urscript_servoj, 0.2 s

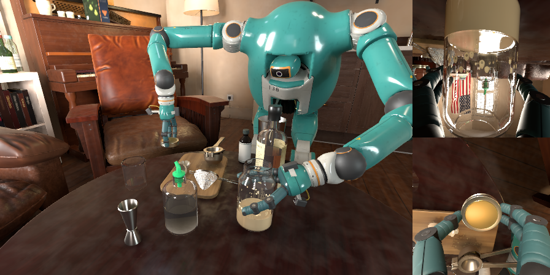R joints 64 95 -58 115 -102 60 23, 420 -391 89, 0 0 -100, -94 -34 0, 64, tips 0 -41 145, 12 39 146, -12 40 147. L joints 73 36 -45 65 -59 33 8, 642 -18 88, 32 -87 -37, 94 34 0, 114, tips 0 66 146, 12 -65 146, -12 -65 147. Torso joints 241. Camera 1090 85 402, -85 -40 -35, -42 91 -1
servoj([1.1120, 1.6603, -1.0085, 2.0072, -1.7745, 1.0413, 0.4053]) # right
rq_move(127) # right
set_thumb([0.000, -0.041, 0.145]) # right
set_index([0.012, 0.039, 0.146]) # right
set_middle([-0.012, 0.040, 0.147]) # right
servoj([1.2688, 0.6213, -0.7896, 1.1295, -1.0379, 0.5683, 0.1427]) # left
rq_move(25) # left
set_thumb([0.000, 0.066, 0.146]) # left
set_index([0.012, -0.065, 0.146]) # left
set_middle([-0.012, -0.065, 0.147]) # left
set_torso([0.241])

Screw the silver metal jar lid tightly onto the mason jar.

servoj([1.1121, 1.6592, -1.0089, 2.0061, -1.7743, 1.0411, 0.4048]) # right
rq_move(156) # right
set_thumb([0.000, -0.007, 0.136]) # right
set_index([0.012, 0.011, 0.140]) # right
set_middle([-0.012, 0.012, 0.141]) # right
servoj([1.2759, 0.6067, -0.7941, 1.1127, -1.0408, 0.5640, 0.1407]) # left
